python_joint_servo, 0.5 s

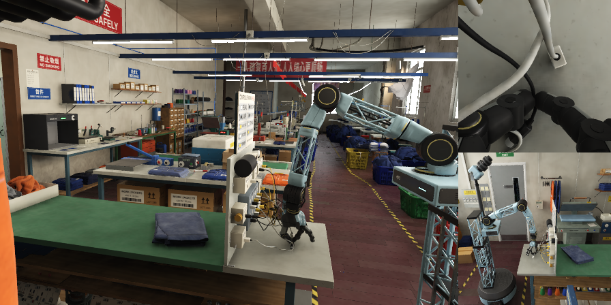R joints 18 62 15 109 104 -36 47, 614 -151 32, -8 -36 -93, -96 -23 17, 0, tips 0 -11 177, 30 95 176, 0 9 179, -30 95 176. Torso joints 711. Base. Camera 876 1412 702, 4 -99 -15, -100 -5 3
arm.servo_j([0.306, 1.088, 0.257, 1.907, 1.816, -0.628, 0.826])
arm.gripper.move(0.000)
arm.move_thumb(0.000, -0.011, 0.177)
arm.move_index(0.030, 0.095, 0.176)
arm.move_middle(0.000, 0.009, 0.179)
arm.move_ring(-0.030, 0.095, 0.176)
torso.move(0.711)
base.move(0.000, 0.000, 0.000)

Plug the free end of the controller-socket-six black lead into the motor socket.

arm.servo_j([0.369, 1.079, 0.284, 1.923, 1.873, -0.592, 0.822])
arm.move_thumb(0.000, 0.006, 0.169)
arm.move_index(0.030, 0.094, 0.176)
arm.move_middle(0.000, -0.018, 0.165)
